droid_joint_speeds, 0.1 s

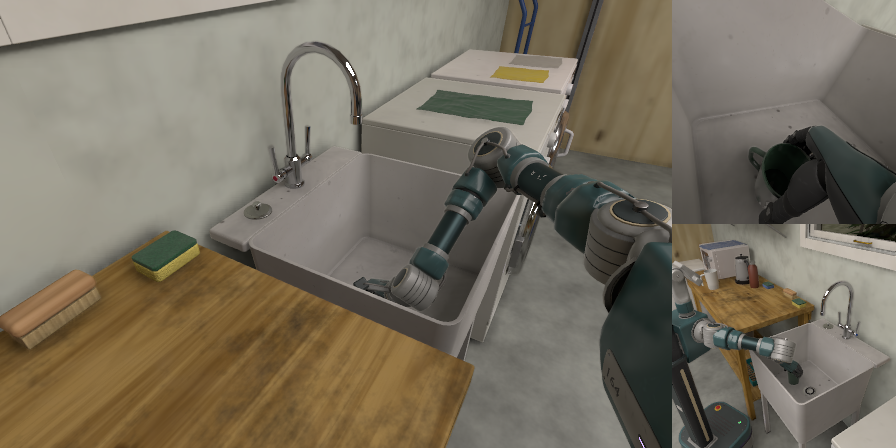R joints 80 75 -123 121 -158 76 -27, 420 -371 79, 28 7 -96, 27 -96 1, 90, tips 15 -7 124, 21 101 125, 4 94 125, -13 94 122, -27 86 109. Torso joints 505. Camera 383 300 812, 13 -81 -57, -99 -14 -2

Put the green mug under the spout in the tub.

[0.00, 0.00, 0.00, 0.00, 0.00, 0.00, 0.00, 0.08, 0.000, 0.000, 0.000, 0.000, 0.000, 0.000, 0.000, -0.015, 0.001, 0.000, -0.017, 0.000, -0.005, -0.020, -0.001, 0.000]
